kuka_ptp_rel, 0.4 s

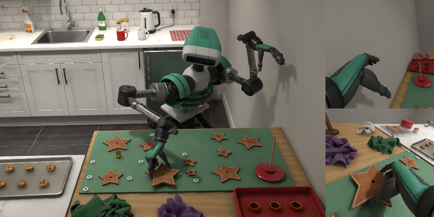R joints 67 111 -57 105 59 -71 115, 423 -665 42, 42 -7 -91, -16 -99 0, 60, tips 14 -6 124, 16 94 125, 6 44 64, -9 41 58, -21 40 52. L joints 95 -9 -16 101 10 -108 37, 546 3 391, 51 -38 -77, -85 -6 -53, 96, tips 15 12 123, 21 -106 124, 4 -106 125, -12 -107 122, -28 -104 102. Torso joints 166. Base. Camera 1371 -1542 1093, -63 61 -49, 70 71 -3

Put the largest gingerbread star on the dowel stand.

R: PTP_REL {A1 1.30, A2 -11.75, A3 12.36, A4 -3.35, A5 -0.38, A6 -6.66, A7 -12.65}
R: GRIP(45.2)
R: SET_thumb({thumb_x 1.5, thumb_y -0.6, thumb_z -0.3})
R: SET_middle({middle_x 0.0, middle_y 1.0, middle_z -1.5})
R: SET_ring({ring_x -0.9, ring_y 0.7, ring_z -0.7})
R: SET_little({little_x -0.3, little_y 0.9, little_z -1.0})
L: PTP_REL {A1 0.00, A2 -0.06, A3 -0.09, A4 -0.11, A5 -0.05, A6 0.07, A7 0.04}
